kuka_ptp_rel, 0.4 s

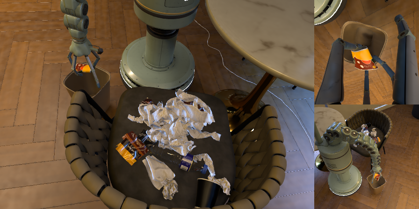R joints 101 37 -10 15 -50 4 54, 73 -414 356, 0 -5 -100, 6 -100 5, 53, tips 0 -33 191, 116 -38 182, 16 21 190, -22 31 191, -116 -38 183. Torso joints 44. Camera 889 -390 1248, -50 24 -83, 31 95 9

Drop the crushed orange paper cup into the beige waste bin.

GRIP(56.6)
SET_thumb({thumb_x 0.0, thumb_y -6.8, thumb_z 1.5})
SET_middle({middle_x 1.2, middle_y 1.8, middle_z 0.0})
SET_ring({ring_x -4.5, ring_y 7.0, ring_z 0.9})
